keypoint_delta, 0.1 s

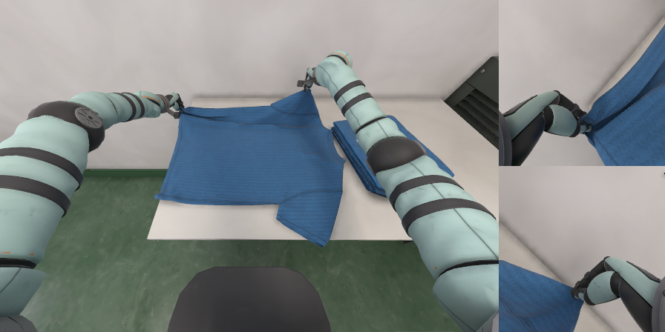R 226 361 630, 1 95 31, 4 -31 95, 0, tips 11 36 104, 17 34 102, 3 42 106. L -299 455 626, 5 93 37, -12 38 -92, 0, tips 13 -36 105, 19 -44 106, 3 -38 105. Base. Head 0 45. Camera 518, 0 82 58, 100 0 0

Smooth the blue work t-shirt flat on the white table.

R501492494500501496501499505t509540471i496479484m502482489 L499493499t507458470i495531481m502515490 B500500500 E500499
